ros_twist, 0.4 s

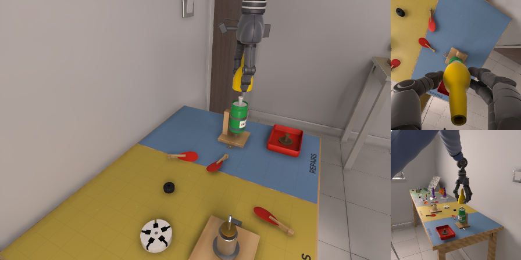R 665 -237 212, 1 0 -100, 35 -94 1, 50, tips 0 -36 176, 15 36 178, -15 36 178. Base. Camera 535 401 436, 34 -77 -54, -91 -41 1

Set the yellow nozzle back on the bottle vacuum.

twist: {linear: {x: -0.001, y: 0.000, z: -0.033}, angular: {x: 0.00, y: 0.00, z: 0.00}}
gripper: {position: 0.035}
thumb: {thumb_x: 0.000, thumb_y: 0.000, thumb_z: 0.000}
index: {index_x: 0.000, index_y: 0.000, index_z: 0.000}
middle: {middle_x: 0.000, middle_y: 0.000, middle_z: 0.000}
cmd_vel: {linear: {x: 0.000, y: 0.000}, angular: {z: 0.000}}
